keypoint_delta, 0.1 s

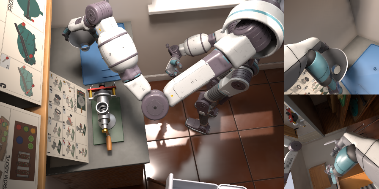R 236 1462 895, 32 -68 -66, -55 43 -71, 20, tips 21 30 153, 22 87 155, 8 54 93. L -281 1035 813, 0 100 0, 98 0 -17, 119, tips 21 16 150, 30 -134 150, 6 -120 154. Base. Camera 2225, 0 90 44, 100 0 0

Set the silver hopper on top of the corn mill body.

R500500500498502497503498503t500500500i499500500m500500500 L512489452490499501513501497t499487503i499510503m500508501 B500500500
